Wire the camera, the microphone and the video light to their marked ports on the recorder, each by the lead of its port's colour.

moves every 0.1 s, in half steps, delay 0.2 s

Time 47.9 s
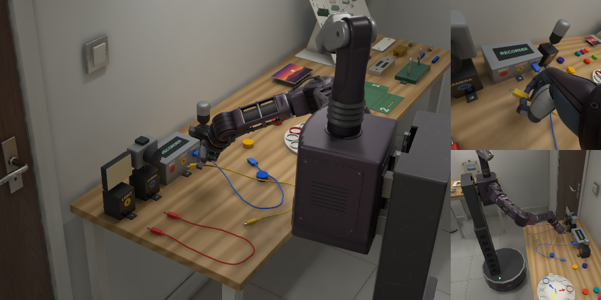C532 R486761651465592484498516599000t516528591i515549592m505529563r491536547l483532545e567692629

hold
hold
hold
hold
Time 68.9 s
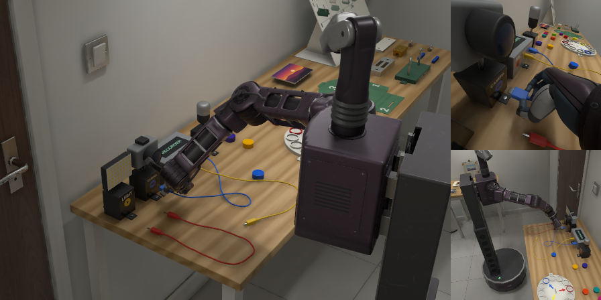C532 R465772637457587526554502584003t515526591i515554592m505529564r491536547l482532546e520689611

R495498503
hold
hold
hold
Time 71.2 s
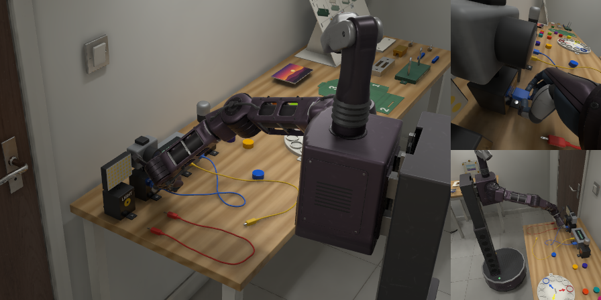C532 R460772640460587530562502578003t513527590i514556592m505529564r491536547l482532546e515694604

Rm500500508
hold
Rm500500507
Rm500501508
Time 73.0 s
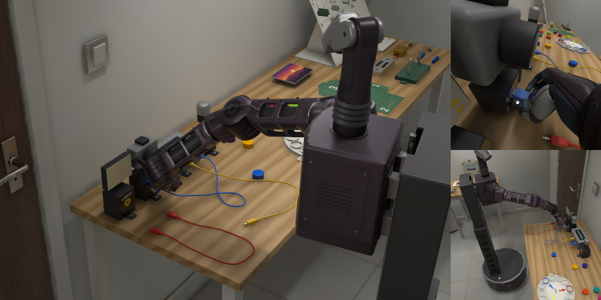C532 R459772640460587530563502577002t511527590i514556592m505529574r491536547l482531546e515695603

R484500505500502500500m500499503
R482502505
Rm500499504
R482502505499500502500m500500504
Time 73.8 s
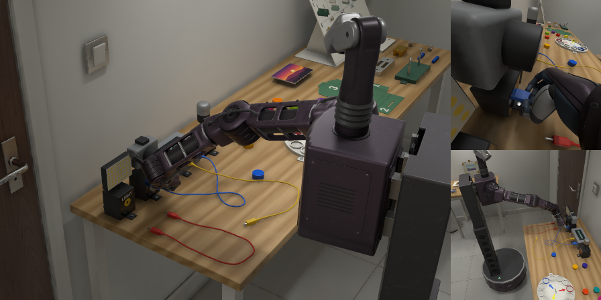C532 R458771641461586532565502576001t510528590i514556592m505526575r491536547l482531546e513696600

R494504498500490500500t500498500i499502500
R497502497500490500500t500495501i497505500
R499502496500490500500t500492501i498505499m500502499r500500501l500500501
R501502496501492498500t502494501m500504496r500499504
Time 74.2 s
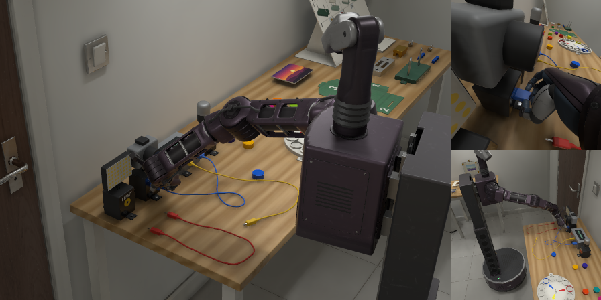C532 R458771641459586530562502579004t510526590i515558593m505527573r491536547l482531546e514695602

R501500496t503497500i499500499m501507490r500499503l500501503
Rt503499500i500498499m501507493r500499505l501501503
R504490495500502500500m500506496
R509484492500504500500m500503499r500499504
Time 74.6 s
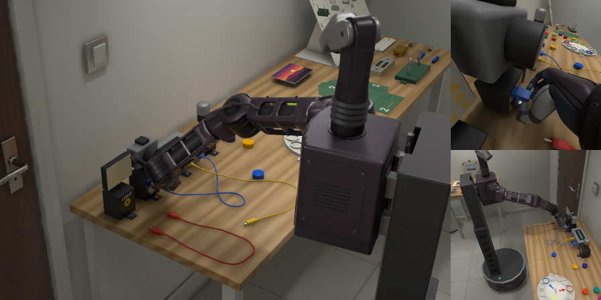C532 R458772641459587528558501581014t512520590i514561592m505533565r491535551l482532548e515694604

R517474487499506502500t501500500i500499500r500500502
R525464481497508501500l500500501
R535450477493502502500r500500501
R544440474488496505500
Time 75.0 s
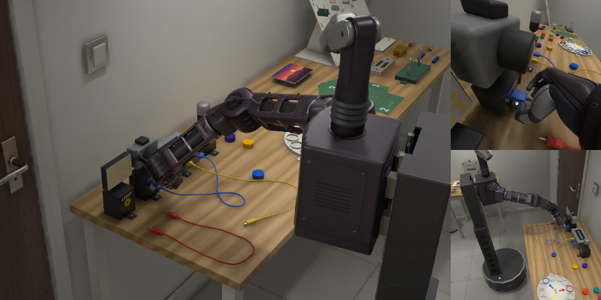C532 R460768639459586529560502580016t514520590i514559591m505537562r491534555l482532549e516691606

R552432475483486507500
R555434472479480508500
R551454464481480507500
R541484456486482504500
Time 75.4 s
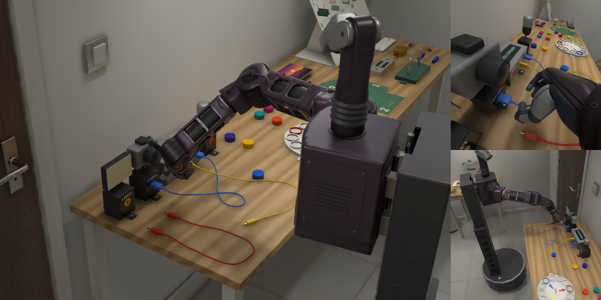C532 R467759635456587522558509581016t514520590i514559591m506537562r491534555l482532550e525680617

R526524445499488497500e500506500
R518556438509494490500e463528478
R514572435517500487500e434546456
R514570442521502488500e434544450
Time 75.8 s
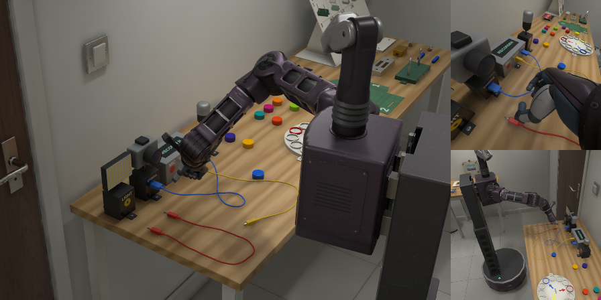C532 R475754627452587509548518586016t514520590i514559591m506537562r491534556l482532550e534675623

R512554456518502489500e439532449
R510536470513502494500e456520461
R505516485508502496500e476508478
Re488498490
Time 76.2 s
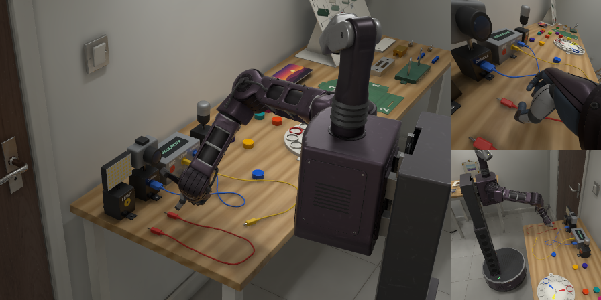C532 R478768617459589520549503587016t514520590i514559591m506537562r491534556l482532550e522682614

hold
hold
hold
R496506499
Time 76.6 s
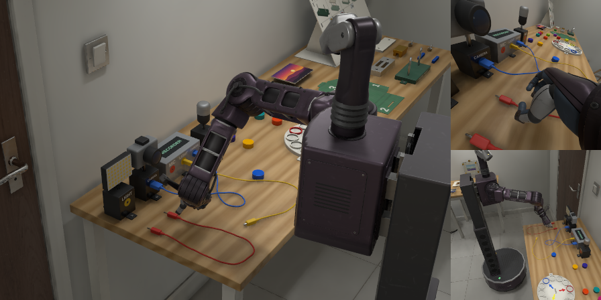C532 R478770615460589523550500587016t514520590i514559591m506537562r491534556l482532550e518683611

R491512503
R485524508498498499500
R480532510
R480536510
R480534510
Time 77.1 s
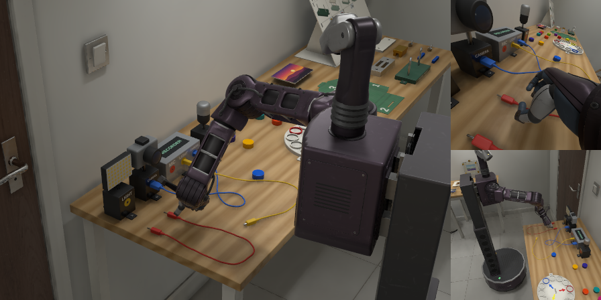C532 R477772616461589523550500587016t514520590i514559591m506537562r491534556l482532550e518685610

R483530507
R488524505
R493516502
R497510501
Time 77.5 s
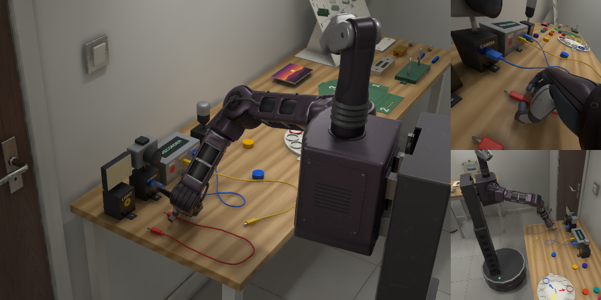C532 R473779618461589522549500587016t514520590i514559591m506537562r491534556l482532550e516690607

hold
hold
hold
Rt501505500i501495500
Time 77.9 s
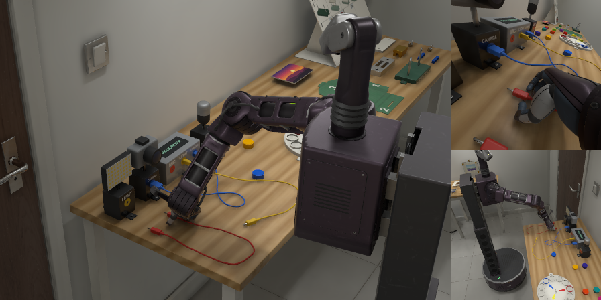C532 R472782619461589522549500587016t514520590i514559591m506537562r491534556l482532550e516693606

hold
Rt500504500i500495500
Rt500502500i500495500
Ri501495500
Rt500502500i501495500
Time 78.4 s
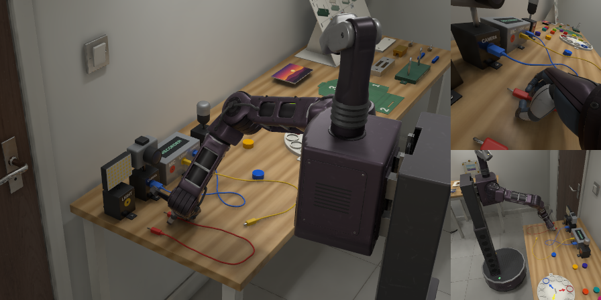C532 R472782619461589522549500587010t515524590i515555591m506537562r491534556l482532550e516693606

Rt500503500i501495500
Rt500503500i500495500
Rt500504498i500495497
Rt502516491i503485489m500500498r500500498l501501498
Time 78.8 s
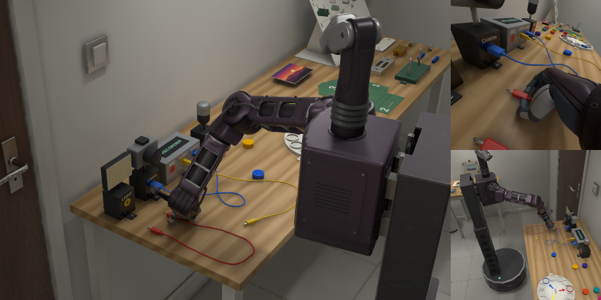C532 R472782619461589522549500587005t515526591i516549592m506537562r491534556l482532550e516693606

Rt504525482i506478480m500500497
Rt504527480i506476478r500500497l501500498
R501496498t504529478i506474476m500500497l500500498
R501490498i507474476r500500498
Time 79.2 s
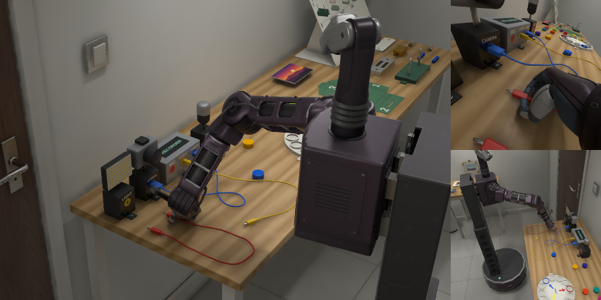C532 R472782619461589522549500587003t515527590i516548592m506537561r491534554l482533549e516693606

R501482498m500500497r500500498l500500498
R501474496i507473475r500500498
R501466496
R501460498m500500498r500500498l501501498
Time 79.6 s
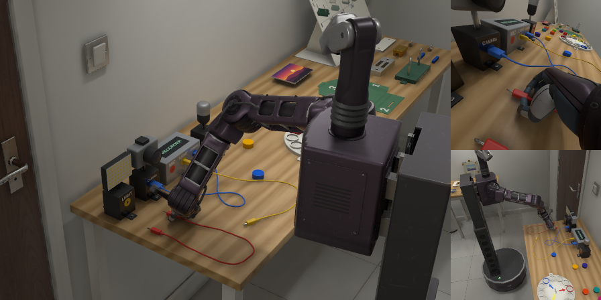C532 R472780619461589522549500587002t515528591i515549592m506537557r491534552l482533547e516691606

R501464498
hold
Rm500500498r500501498l500501499
hold
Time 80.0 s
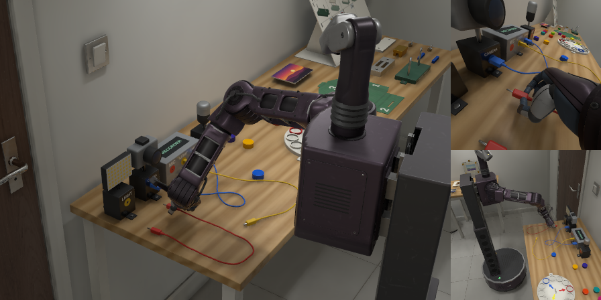C532 R472775619461589522549500587002t515528591i515549592m506537555r492534550l482534545e517686609

hold
Ri507473474m499496505r500501499l501497502
R501498498
Rm499496505
Rm500496505
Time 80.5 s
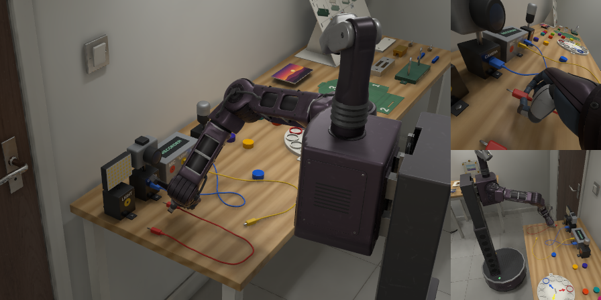C532 R472773619461589522549500587001t515528591i515549592m505534556r492535548l482533545e517686609

Rm500496505
hold
Rm500499502
hold
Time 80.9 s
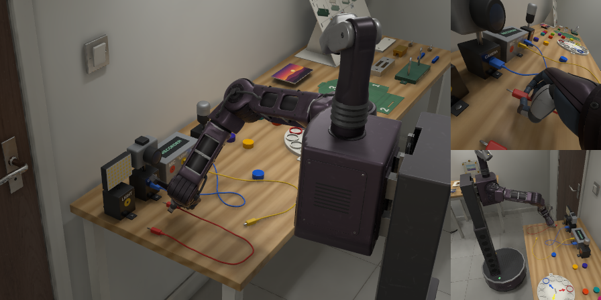C532 R472773619461589522549500587000t515528591i515549592m505529563r492535547l483532545e517686609

hold
R504490506497500501500
R508478513495502503500
R517458526489504507500
R526444538485506508500
R534432553482506509500
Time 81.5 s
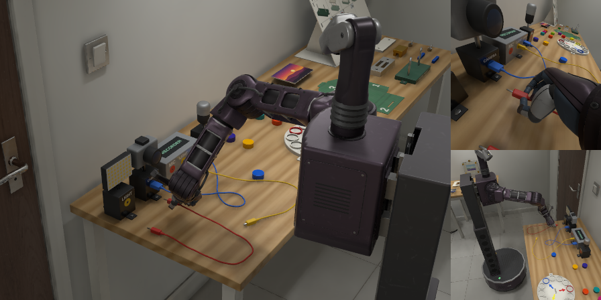C532 R472771620460589521549502587000t515528591i515549592m505529564r492535547l483532545e518684611

R539436561484506510500
R541454568489506507500
R537480569492506504500e569490535
R527514567495506503500e550522522
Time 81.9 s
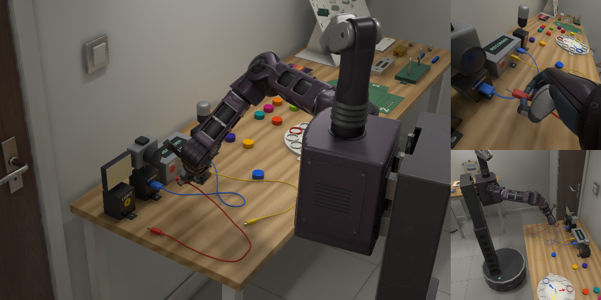C532 R479759631455588512553515584000t515528591i515549592m505529564r492535547l483532545e531674621

R517542566497506501500e538546512
R508560559497504501500e522562503
R504560554497504501500e506556496
R502550539497504501500e496542492
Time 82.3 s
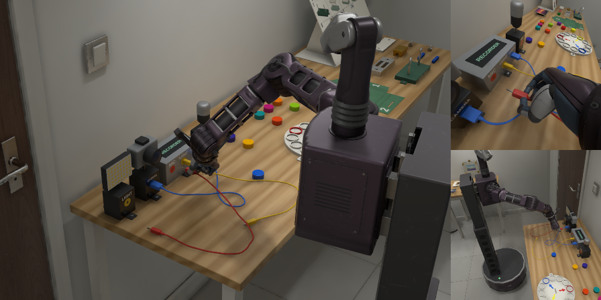C532 R483761643454588511555519581000t515528591i515549592m505529564r492535547l483532545e541677626

R501534523
R499516508500502500500
hold
R501498498
